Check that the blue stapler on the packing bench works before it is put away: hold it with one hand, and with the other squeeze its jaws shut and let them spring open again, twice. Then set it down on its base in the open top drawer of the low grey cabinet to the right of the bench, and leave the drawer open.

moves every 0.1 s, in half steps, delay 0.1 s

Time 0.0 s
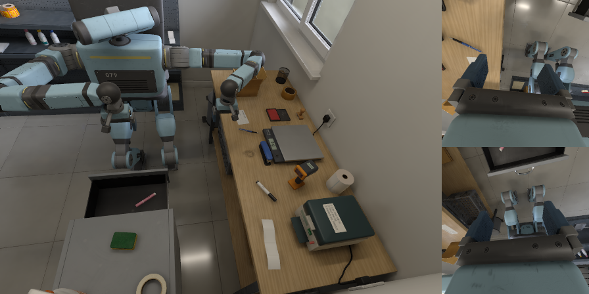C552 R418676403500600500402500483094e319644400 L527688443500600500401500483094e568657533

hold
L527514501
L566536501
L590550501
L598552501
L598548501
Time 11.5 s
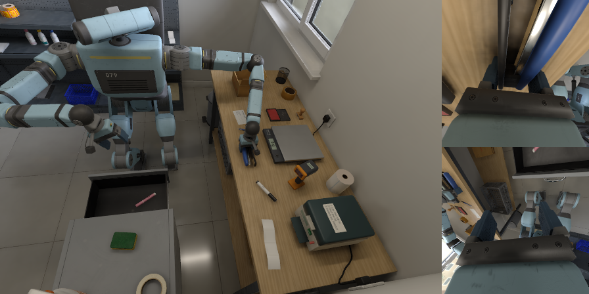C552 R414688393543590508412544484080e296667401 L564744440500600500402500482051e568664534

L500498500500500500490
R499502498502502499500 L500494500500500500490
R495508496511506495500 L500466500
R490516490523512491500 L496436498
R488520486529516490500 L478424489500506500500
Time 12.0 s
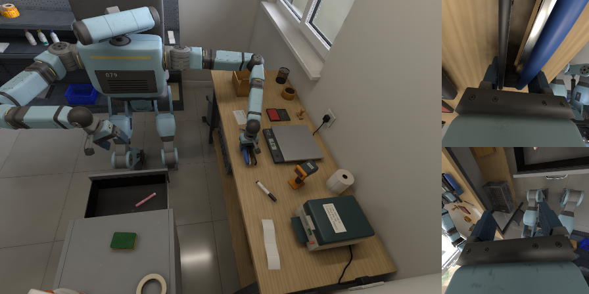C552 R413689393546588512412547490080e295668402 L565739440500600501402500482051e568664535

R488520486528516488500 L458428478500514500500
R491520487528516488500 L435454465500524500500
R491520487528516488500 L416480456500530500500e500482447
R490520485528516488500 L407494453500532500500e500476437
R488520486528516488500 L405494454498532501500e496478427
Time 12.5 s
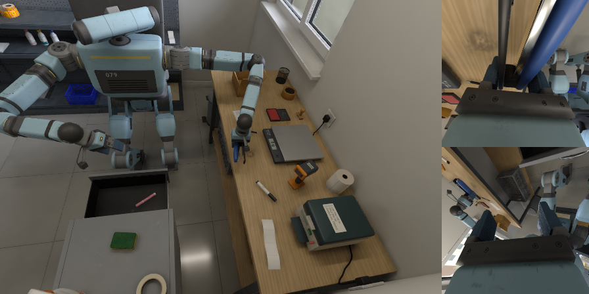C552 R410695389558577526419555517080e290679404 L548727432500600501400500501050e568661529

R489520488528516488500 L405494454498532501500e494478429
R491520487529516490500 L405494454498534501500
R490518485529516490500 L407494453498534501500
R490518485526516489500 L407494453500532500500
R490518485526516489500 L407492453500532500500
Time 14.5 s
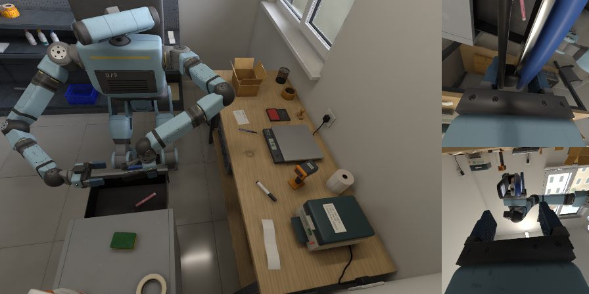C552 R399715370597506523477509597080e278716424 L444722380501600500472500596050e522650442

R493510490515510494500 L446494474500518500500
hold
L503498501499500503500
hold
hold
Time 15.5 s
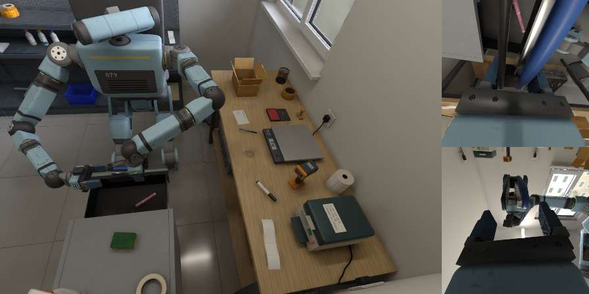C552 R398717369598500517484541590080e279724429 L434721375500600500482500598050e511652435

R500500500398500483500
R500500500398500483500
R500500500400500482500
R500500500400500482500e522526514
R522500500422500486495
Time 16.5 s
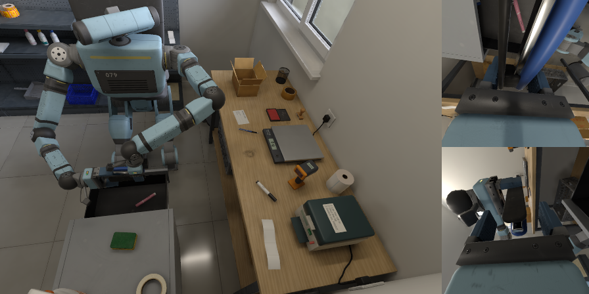C552 R412716368598500518500600500080e296734430 L434721375500600500482500598050e511652435

R516500499
R506500501
hold
hold
R500500500500500500460
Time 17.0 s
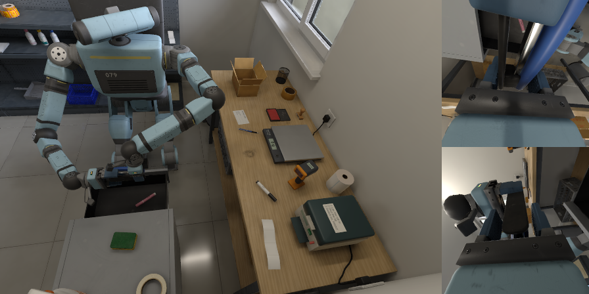C552 R416716368598500518500600500056e300734429 L435721375500600500482500598050e511652435

R500500500500500500460
R500498500500500500462
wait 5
L500502500500500500532
hold
hold
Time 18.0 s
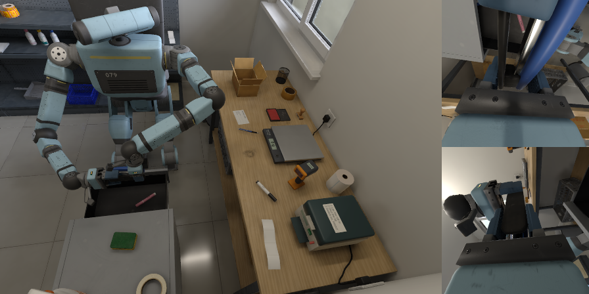C552 R416716368598500518500600500038e300734429 L434721375500600500482500598050e511652435

hold
hold
hold
L499480498
L497446492
R500498500521500502500 L494424487e491462501
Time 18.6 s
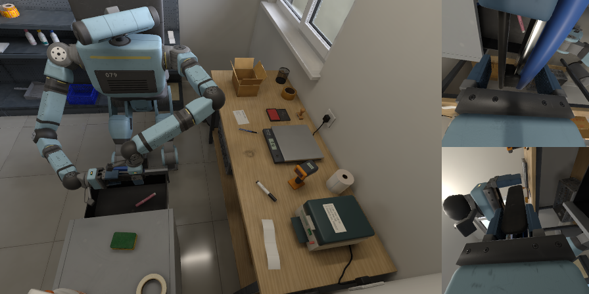C552 R416716368598501518499600500038e300734429 L434720375500600500482500598082e511651435

R500500500562500508500 L489418481e482458498
R498500501591500515500 L491436480e483472497
R498500501602500517500 L496472488e492488498
R500498500605500518500 L501496497
R502498499605500518500
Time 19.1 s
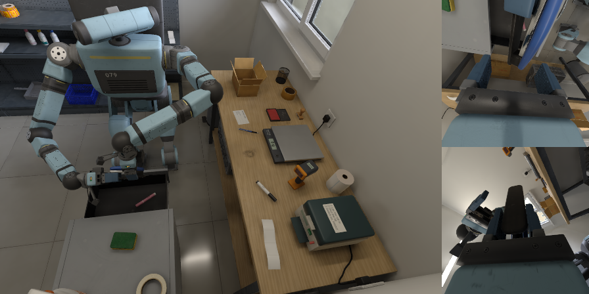C552 R416716368598500518490582557038e296729426 L433703371500600500482500598082e508643435

R500498500603500519500e478462479
R498500501600500518500
R497500499574500512500 L500520500500500500492
R500500500535500505500 L500556500
L500574500500500500480
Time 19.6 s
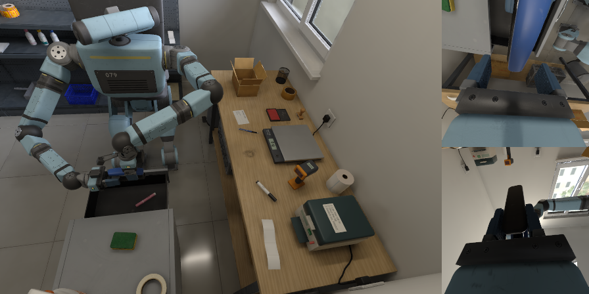C552 R415716368598500518482501598038e291721421 L433706371500600500482500598078e508646434

L500570500e495528493
L498546501e498518497
L498518501
L501504502
hold
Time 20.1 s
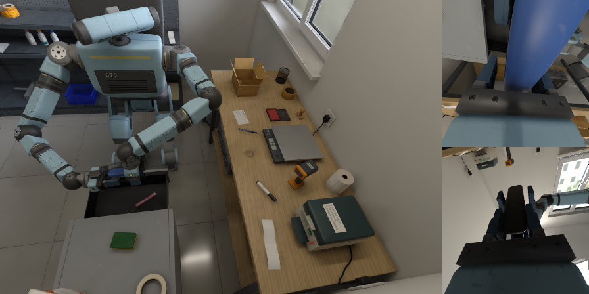C552 R416716368598500517483500598038e291721421 L432719371500600500482500598062e508651433

hold
L498500501500500500478
L498502501500500500460
L500502500500500500460
L500500500500500500462
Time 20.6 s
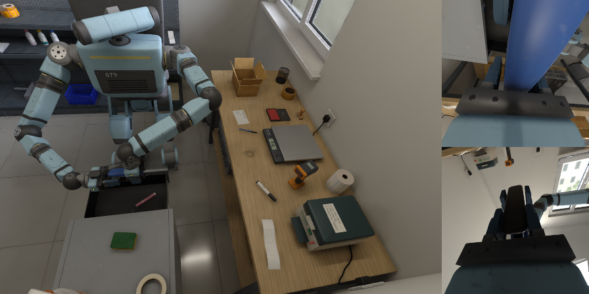C552 R416717368598500517483500598038e291721421 L432719371500600500482500598038e508651433

hold
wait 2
R501498502500500500540
R501498502500500500540
R501498502502500499540
R500500500502500499538 L500500500
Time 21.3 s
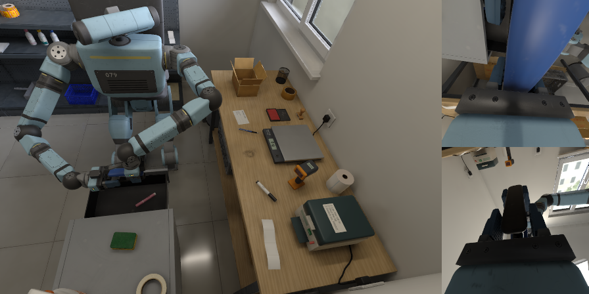C552 R416716368598501517483500598059e291720421 L432720371500600500482500598037e508652433

hold
hold
hold
hold
R486490497
R462474494
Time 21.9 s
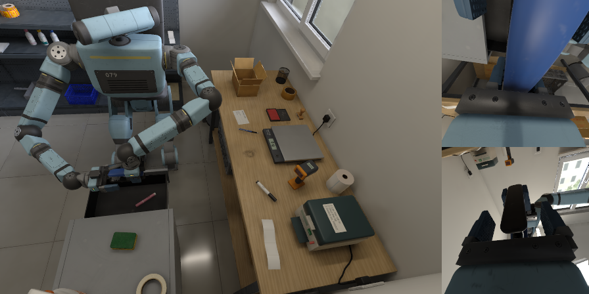C552 R415716368598500517483499598086e290720421 L432720371500600500482500598037e508652433

R459472494475500495500
R479486498434500489500
R498498501408500483500e512528514
R503500501400500482500
R500500500400500482500
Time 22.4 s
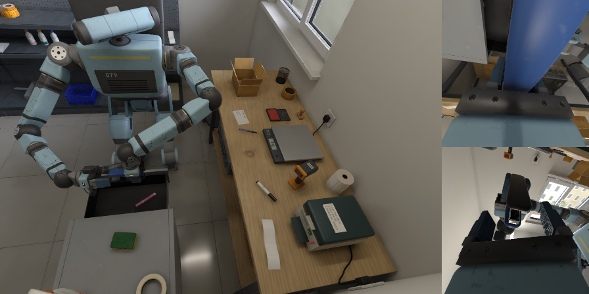C552 R409712367599500517485550585086e288722424 L433720371500600500482500598037e508652433

R498500501400500482500
R500500500400500482492
R502500499398500483500
R500500500423500487500
R501500502464500493500
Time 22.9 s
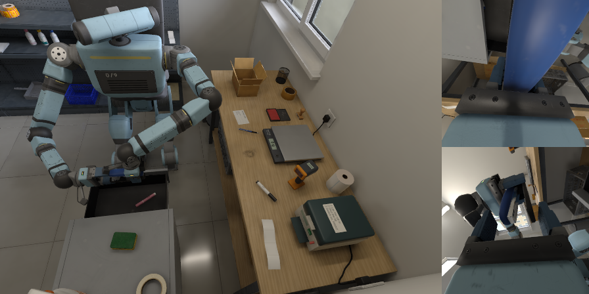C552 R409712367598500517499600509078e294732429 L433720371500600500482500598037e508652433

R500498500
hold
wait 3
R500500500500500500460
R500502500500500500460
R500506500501500497460
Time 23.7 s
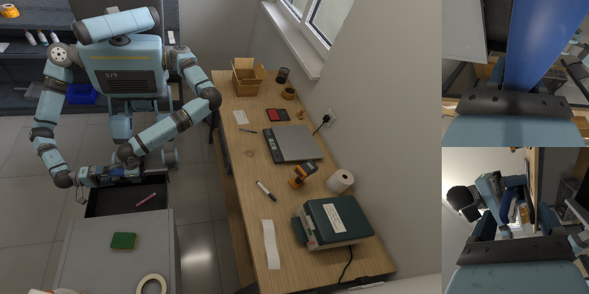C552 R409712367599500517500600500078e296733429 L432720371500600500482500598037e508652433

R501510502501500494460e501504504
R501510502501500494464e502506506
R501508502501500494500
hold
hold
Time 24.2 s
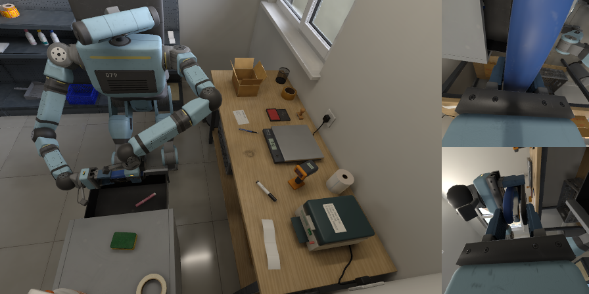C552 R409715367598495517505600501039e296735431 L433720371501600501482500598038e508652433

hold
hold
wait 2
R501488502499498506529
R501476502500498510500
R502480503498500508500
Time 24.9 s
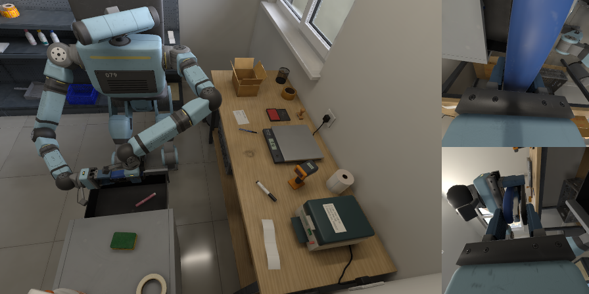C552 R409713367598497517503600500061e295733429 L433720371500600500482500598038e508652433

R500494500
hold
hold
hold
hold
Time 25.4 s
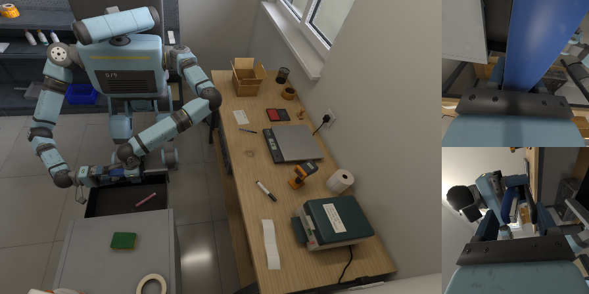C552 R409711367599500517500600500068e295732429 L432720371500600500482500598037e508652433

R500502500500500500460
R500508500502500499460
R500508500502500496460
R501508502499500496500
R500508500499500496500
R500508500501500494500
